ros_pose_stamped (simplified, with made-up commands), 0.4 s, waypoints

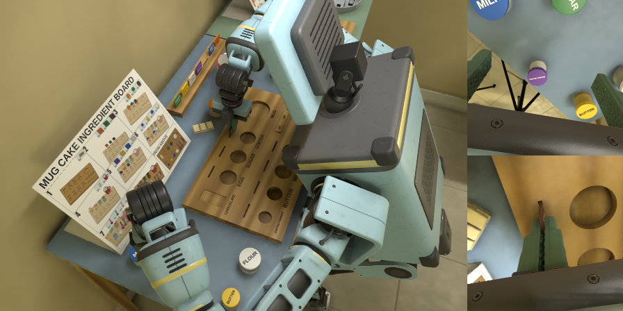R 432 -47 56, 0 0 -100, -100 1 0, 2. L 409 406 143, 0 0 -100, -82 -57 0, 110. Base. Camera 143 640 941, 22 -54 -81, -93 -37 -1
right_pose: {position: {x: 0.4317, y: -0.0472, z: 0.0560}, orientation: {x: -0.704, y: 0.711, z: -0.002, w: 0.001}}
right_gripper: {position: 0.0023}
left_pose: {position: {x: 0.4088, y: 0.4055, z: 0.1430}, orientation: {x: 0.887, y: -0.461, z: -0.001, w: 0.002}}
left_gripper: {position: 0.1100}
base: {forward: 0.0000, left: 0.0000, turn_left: 0.000}

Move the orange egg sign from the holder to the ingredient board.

right_pose: {position: {x: 0.4316, y: -0.0472, z: 0.0588}, orientation: {x: -0.704, y: 0.711, z: -0.003, w: 0.000}}
right_gripper: {position: 0.0183}
left_pose: {position: {x: 0.4089, y: 0.4056, z: 0.1430}, orientation: {x: 0.887, y: -0.461, z: -0.001, w: 0.002}}
base: {forward: -0.0002, left: -0.0002, turn_left: 0.000}
